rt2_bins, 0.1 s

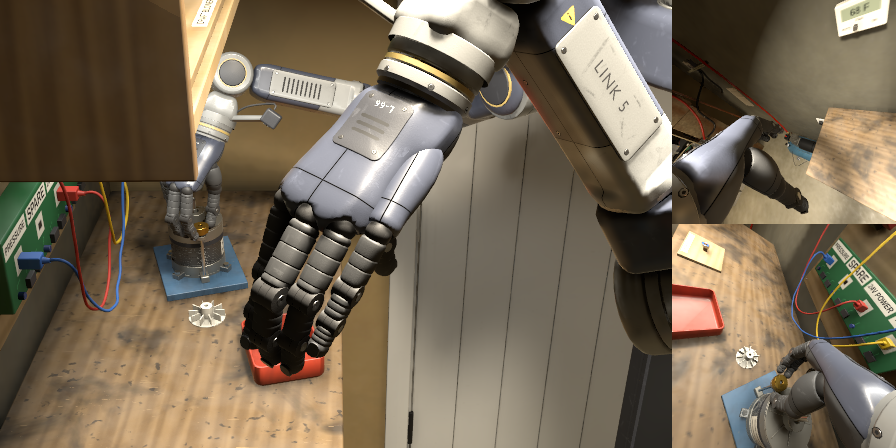R 451 -505 975, -2 0 -100, 89 45 -2, 30, tips 16 24 125, 23 69 125, 7 69 125, -10 40 64, -21 38 58. L 626 278 1353, 4 -8 -100, -93 -36 -1, 96, tips 15 12 123, 21 -106 124, 4 -106 125, -13 -107 122, -28 -104 102. Base. Camera 850 722 1678, -40 -78 -48, -89 46 0

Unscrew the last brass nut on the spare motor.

0 128 128 128 127 128 88 176 128 128 128 128 128 128 128 128 128 128 128 128 128 128 128 128 128 128 128 128 128 0 128 128 128 128 128 128 128 128 128 128 128 128 128 128 128 128 128 128
